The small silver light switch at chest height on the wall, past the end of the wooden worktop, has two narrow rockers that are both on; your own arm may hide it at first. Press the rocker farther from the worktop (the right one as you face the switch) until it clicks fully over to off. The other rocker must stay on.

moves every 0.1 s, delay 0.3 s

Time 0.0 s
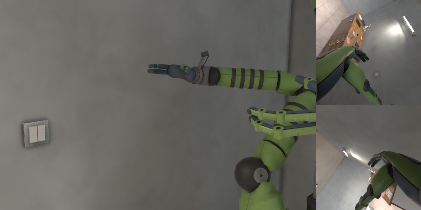C510 R510516524469491405405496532118t515472641i523610644m506610644e643541550 L554521392441489580576461552118t515527641i523390644m506390644e697519393

hold
Rt508505502i500504499m500501500
Rt539529504i501518494m500510500
Rt568568490i502530487m499534495
Rt562601464i503542473m498543490
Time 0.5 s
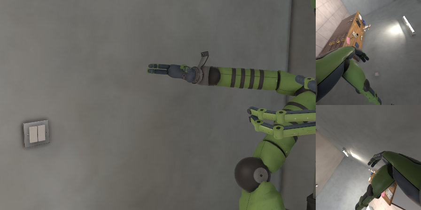C510 R510516524469491405405496532118t517474641i523611644m506611644e643541550 L554521392441489580576461552118t515527641i523390644m506390644e697519393

Rt515611445m498542481
Rt478581455m499526483
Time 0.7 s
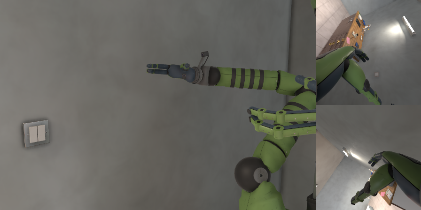C510 R510516524469491405405496532110t559503644i524629637m506626644e643541550 L554521392441489580576461552118t515527641i523390644m506390644e697519393

Rt477536480i501507493m500512489
Rt489508497i501501499m500500499
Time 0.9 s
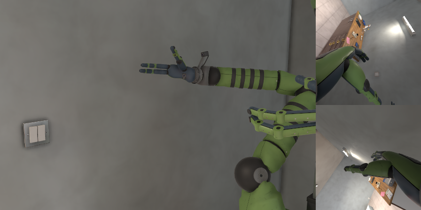C510 R510516524469491405405496532049t589597597i526658617m504663629e643541550 L554521392441489580576461552118t515527641i523390644m506390644e697519393

Rt494495509i502489511m500467520
Rt487488516i503479519m500395517
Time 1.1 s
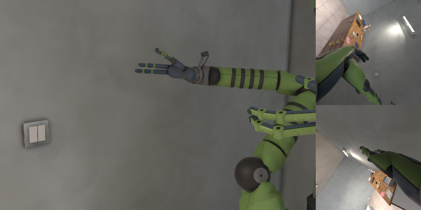C510 R510516524469491405405496532034t572616587i527660614m504669623e643541550 L554521392441489580576461552118t515527641i523390644m506390644e697519393

Rt477482518i502465525m501369462
Rt471481512i501472517m501408426
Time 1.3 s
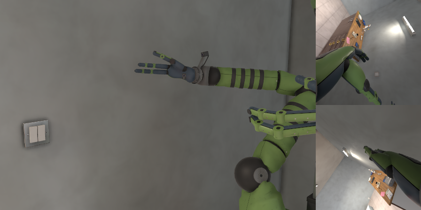C510 R510516524469491405405496532028t570615590i528657617m504659631e643541550 L554521392441489580576461552118t515527641i523390644m506390644e697519393

Rt480490504m501470439
Rt489494500i500493503
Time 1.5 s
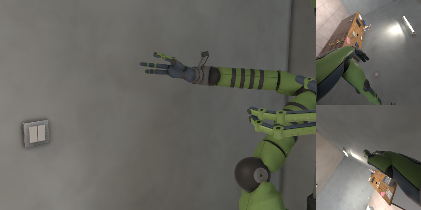C510 R510516524469491405405496532000t557605603i530638634m505558635e643541550 L554521392441489580576461552118t515527641i523390644m506390644e697519393

Rt496497501m500500491
Rm500502493
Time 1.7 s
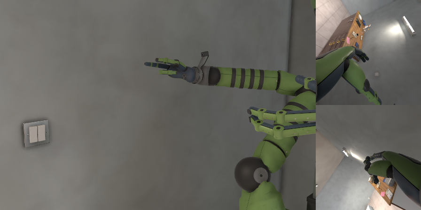C510 R510516524469491405405496532000t538594608i530622642m505528575e643541550 L554521392441489580576461552118t515527641i523390644m506390644e697519393

R495502498502501500500t499498501
R488506496505503499500m500501498
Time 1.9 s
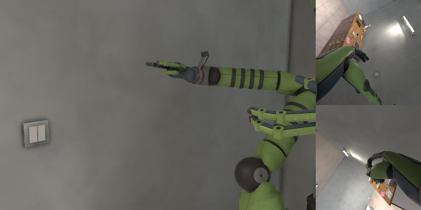C510 R510516524469491405405496532000t535592608i530620643m505529571e643541550 L554521392441489580576461552118t515527641i523390644m506390644e697519393

R477513491510507499500
R466520487514510498500
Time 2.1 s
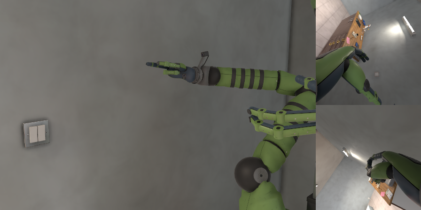C510 R510517524469492405405496532000t535592609i530619643m505530568e643541550 L554521392441489580576461552118t515527641i523390644m506390644e697519393

R458526483517512498500
R453529482519513497500
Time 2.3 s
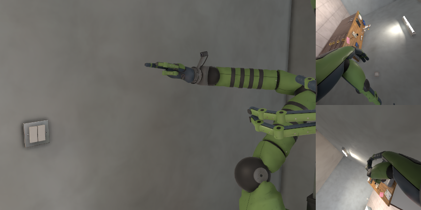C510 R506518523466496406406495534000t535591608i530619643m505530567e641539549 L554521392441489580576461552118t515527641i523390644m506390644e697519393

R452530481520513497500
R451531480520514497500
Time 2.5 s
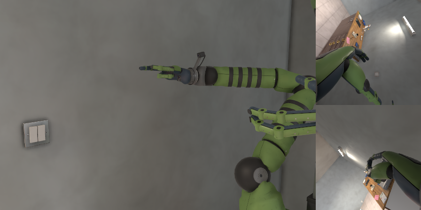C510 R497524520458508409409492541000t535591608i530619643m505530567e638536548 L554521392441489580576461552118t515527641i523390644m506390644e697519393

R450532480519514498500
R450533479519514498500
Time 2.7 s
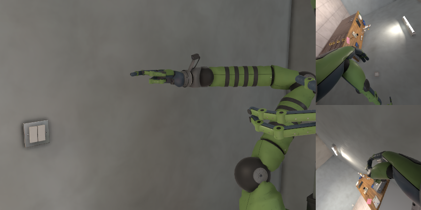C510 R489530517452519414412489547000t535591608i530619643m505530567e634531547 L554521392440489580576461552118t515527641i523390644m506390644e697519393

R450533480519513498500
R450533480520513498500
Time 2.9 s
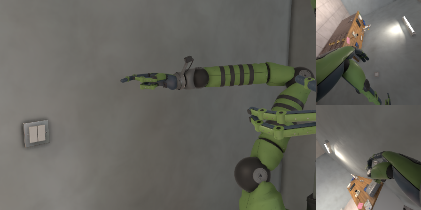C510 R482534515447526419415485551000t535591608i530619643m505530567e628528546 L554521392440489580576461552118t515527641i523390644m506390644e697519393

R450533480520514498500
R450533480519514498500
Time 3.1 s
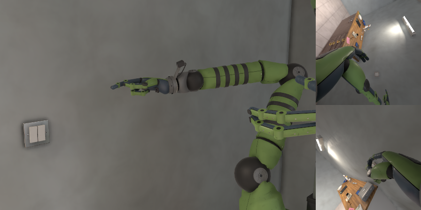C510 R474541512442536427419481555000t535591608i530619643m505530567e621524548 L554521392440489580576461552118t515527641i523390644m506390644e697519393

R450533481519514498500e438476485
R451532482519514498500e435478480
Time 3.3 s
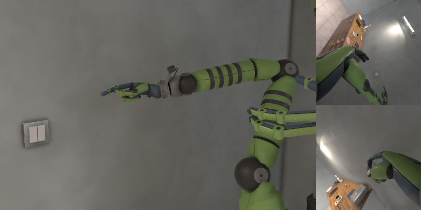C510 R465547509437544436423475559000t535591608i530619643m505530567e612520548 L554521392440489580576461552118t515527641i523390644m506390644e697519393

R452532484519513498500
R454531486519513498500
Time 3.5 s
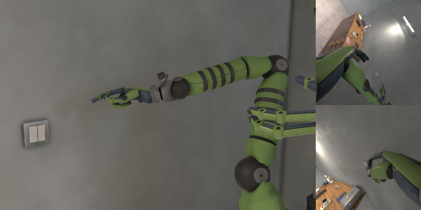C510 R454554506432554450428468562000t535591608i530619643m505530567e602516546 L554521392440489580576461552118t515527641i523390644m506390644e697519393

R455530487519513498500
R456528489519514498500
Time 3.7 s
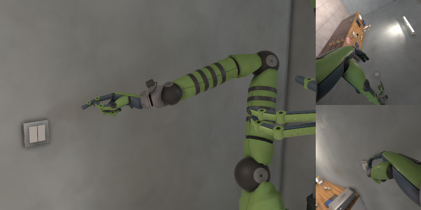C510 R446560504430560461433462564000t535591608i530619643m505530567e591513542 L553521392440489580576461552118t515527641i523390644m506390644e697519393

R458527490520514498500
R460525493520514498500
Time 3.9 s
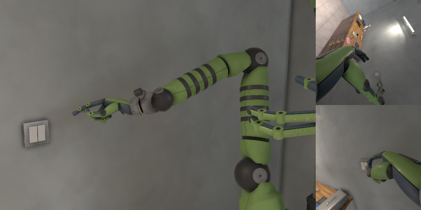C510 R438565503428564473437456564000t535591608i530619643m505530567e580511538 L553521392440489580576461552118t515527641i523390644m506390644e697519393

R465522495519513498500
R469519498516512498500
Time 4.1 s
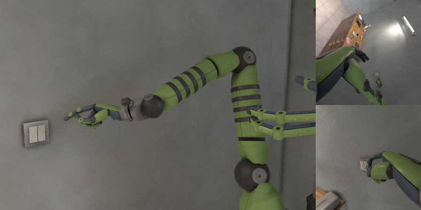C510 R431570502428568487441449563000t535591608i530619643m505530567e568510535 L553521392440489580576461552118t515527641i523390644m506390644e697519393

R476514499514509498500
R481511501512508499500
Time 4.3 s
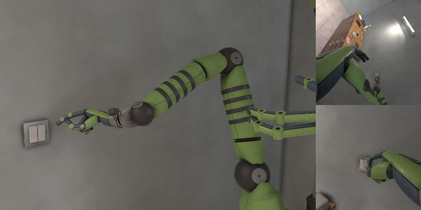C510 R426573502428569497445445562000t535591608i530619643m505530567e556512533 L553521392440489580576461552118t515527641i523390644m506390644e697519393

R487507501509506499500
R492504501506504500500
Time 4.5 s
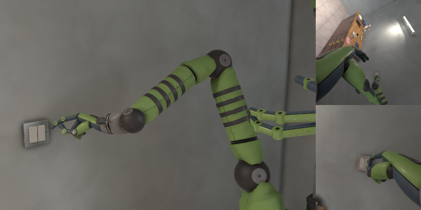C510 R421576502429570507447440561000t535591608i530619643m505530567e548514531 L553521392440489580576461552118t515527641i523390644m506390644e697519393

R496502501
hold
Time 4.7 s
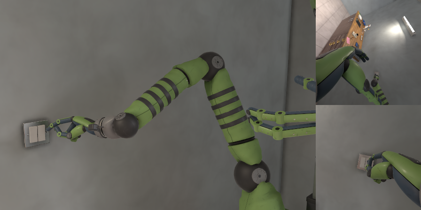C510 R418578503430570515449437559000t535591608i530619643m505530567e543515529 L553521392440489580576461552118t515527641i523390644m506390644e697519393

hold
hold
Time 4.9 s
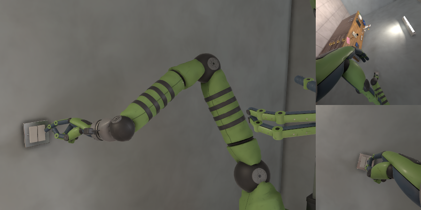C510 R417578503430570517450436558000t535591608i530619643m505530567e541516529 L553521392440489580576461552118t515527641i523390644m506390644e697519393

hold
hold
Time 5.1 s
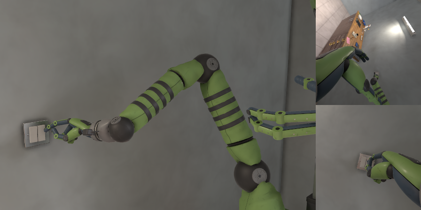C510 R417579503430569517450435558000t535591608i530619643m505530567e540516529 L553521392441489580576461552118t515527641i523390644m506390644e697519393

R502498501
R502498502
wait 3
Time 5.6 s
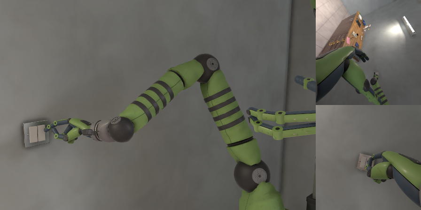C510 R417578503430569517450435558000t535591608i530619643m505530567e541516529 L553521392441489580576461552118t515527641i523390644m506390644e697519393

hold
R500498502
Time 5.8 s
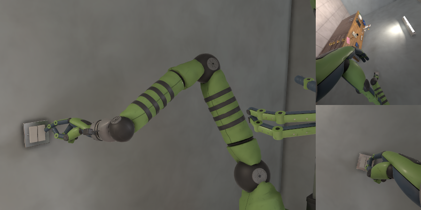C510 R417578503430569517450435558000t535591608i530619643m505530567e541516529 L553521392441489580576461552118t515527641i523390644m506390644e697519393

R498498504
R497499506
R496499506
R496500506
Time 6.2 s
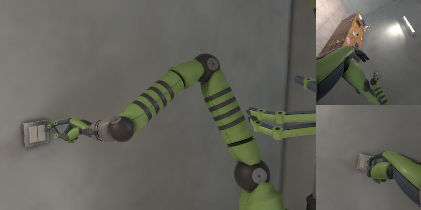C510 R417578504430569517450435558000t535591608i530619643m505530567e541516529 L553521392441489580576461552118t515527641i523390644m506390644e697519393

R496499506
R496499507
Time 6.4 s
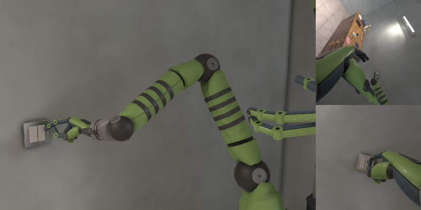C510 R416578505430569517450435558000t535591608i530619643m505530567e541516529 L553521392441489580576461552118t515527641i523390644m506390644e697519393

R496499506500501500500
R496499506
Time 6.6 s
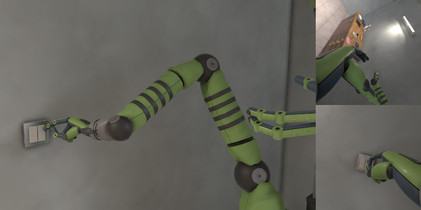C510 R415578505430570517450436558000t535591608i530619643m505530567e540516529 L553521392441489580576461552118t515527641i523390644m506390644e697519393

R496499506
R497499506
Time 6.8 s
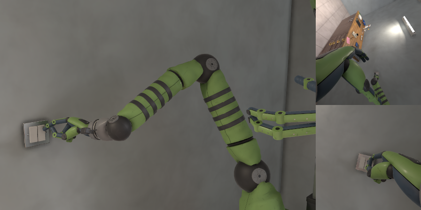C510 R415578507430570517450436558000t535591608i530619643m505530567e540516529 L553521392441489580576461552118t515527641i523390644m506390644e697519393

R497499506
R496499506
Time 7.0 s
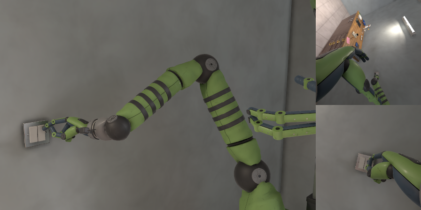C510 R414578507431570518451436558000t535591608i530619643m505530567e540517529 L553521392441489580576461552118t515527641i523390644m506390644e697519393

R496499507
R495500508
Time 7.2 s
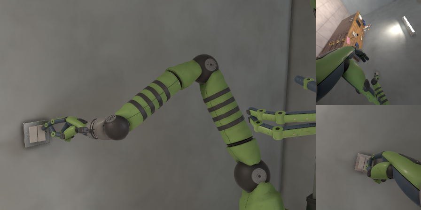C510 R413578508430570518451436558000t535591608i530619643m505530567e539517529 L553521392441489580576461552118t515527641i523390644m506390644e697519393

R501500501
hold
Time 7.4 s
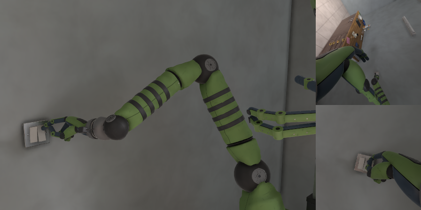C510 R413578509430569518451435558000t535591608i530616644m505530567e539517529 L554521392441489580576461552118t515527641i523390644m506390644e697519393

R502501499i499506498
Ri499505499 L501499501
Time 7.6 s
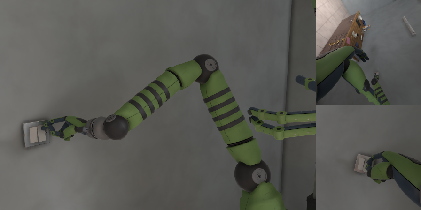C510 R412577509430569518451434558000t535591608i530615645m505530567e539517529 L554521392441489580576461552118t515527641i523390644m506390644e697519393

Ri499505499
R501499502
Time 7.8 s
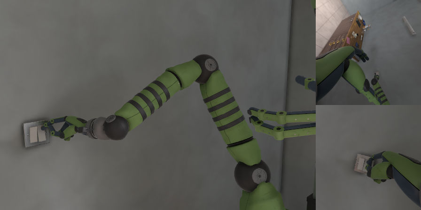C510 R413578509430569518451435558000t535591608i530617644m505530567e539517529 L553521392441489580576461551118t515527641i523390644m506390644e697519393

R503499500i499505498
R511499494500500500500i500506498
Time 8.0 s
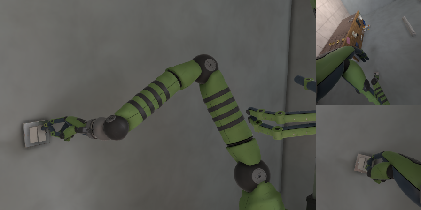C510 R413578508430569518451435558000t535591608i530618644m505530567e539517529 L553521392441489580576461551118t515527641i523390644m506390644e697519393

R523499485i500506497
R541499475i500499500
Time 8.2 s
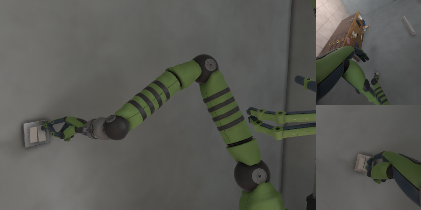C510 R413578508430569518451435558000t535591608i530618644m505530567e539517529 L553521392441489580576461551118t515527641i523390644m506390644e697519393

R553498471i500496501
R558498474i500496501
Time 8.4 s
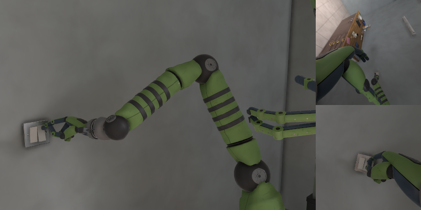C510 R414578508430569518451435558000t535591608i529623643m505530567e541516529 L553521392441489580576461552118t515527641i523390644m506390644e697519393

R554499480500500499500
R546499486
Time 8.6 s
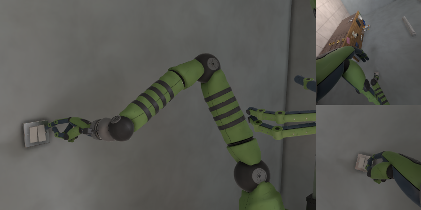C510 R421578503430569518451435558000t535591608i529622643m505530567e544515529 L553521392441489580576461551118t515527641i523390644m506390644e697519393

R537500490
R526499493
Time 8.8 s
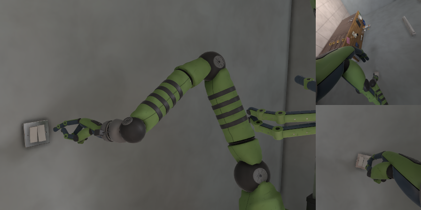C510 R431578498430569518451435558000t535591608i529619643m505530567e549513530 L553521392441489580576461551118t515527641i523390644m506390644e697519393

R517499497
hold
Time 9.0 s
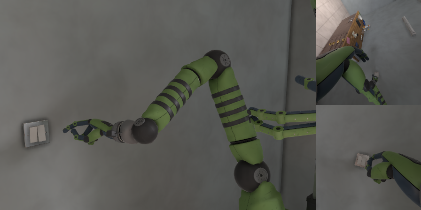C510 R438578496430569518450435558000t535591608i529619643m505530567e552512531 L553521392441489580576461551118t515527641i523390644m506390644e697519393

R504500500
hold
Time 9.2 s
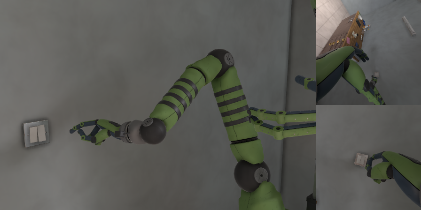C510 R443578495430569518450435558000t535591608i529619643m505530567e554512531 L553521392441489580576461551118t515527641i523390644m506390644e697519393

hold
R501499500
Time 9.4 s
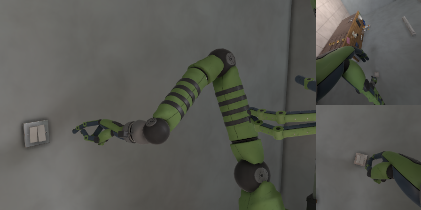C510 R444578495431570518450435558000t535591608i529619643m505530567e555512531 L553521392441489580576461551118t515527641i523390644m506390644e697519393

hold
hold
R500499500
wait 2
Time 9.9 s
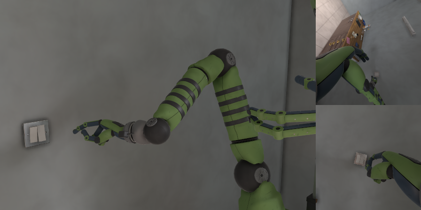C510 R444578494431570518450436558000t535591608i529619643m505530567e554512531 L553521392441489580576461552118t515527641i523390644m506390644e697519393

R501499500
hold
hold
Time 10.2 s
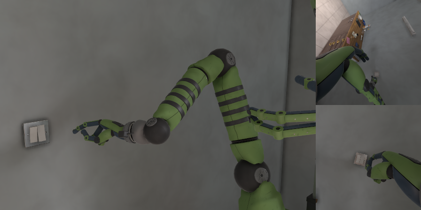C510 R443578494431570518450436558000t535591608i529619643m505530567e554512531 L553521392441489580576461552118t515527641i523390644m506390644e697519393

hold
hold
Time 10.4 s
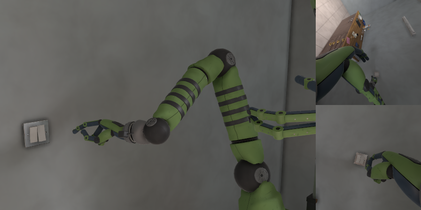C510 R444578494431570518450436558000t535591608i529619643m505530567e554512531 L553521392441489580576461552118t515527641i523390644m506390644e697519393

hold
hold
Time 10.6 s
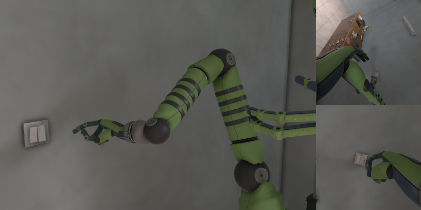C510 R444578494431570518450436558000t535591608i529619643m505530567e554512531 L553521392441489580576461552118t515527641i523390644m506390644e697519393

hold
hold
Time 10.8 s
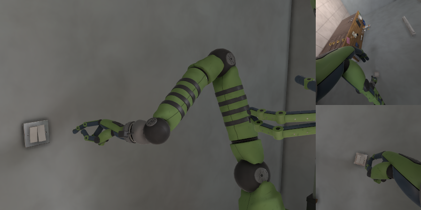C510 R444578494431570518450436558000t535591608i529619643m505530567e554512531 L553521392441489580576461552118t515527641i523390644m506390644e697519393

done
